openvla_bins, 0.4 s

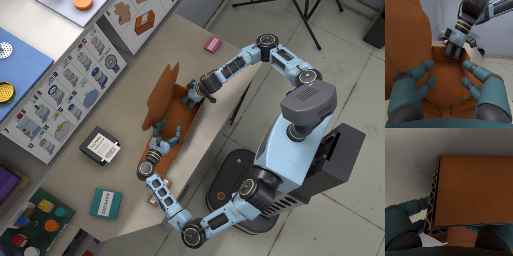R -24 -139 1609, -46 18 87, -38 85 -37, 18, tips 19 -19 107, 19 15 106, -19 10 107, -19 -19 108. L -90 -3 1479, 42 -77 48, 90 42 -11, 51, tips 19 33 131, 19 -34 132, -19 -33 132, -19 33 131. Base. Camera 1491, 5 -33 -94

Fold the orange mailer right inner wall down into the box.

129 126 128 141 137 133 55 128 119 132 128 136 132 128 143 138 128 113 136 128 128 128 128 128 128 117 128 128 128 128 128 128 128 128 128 128 128 128 128 128 128
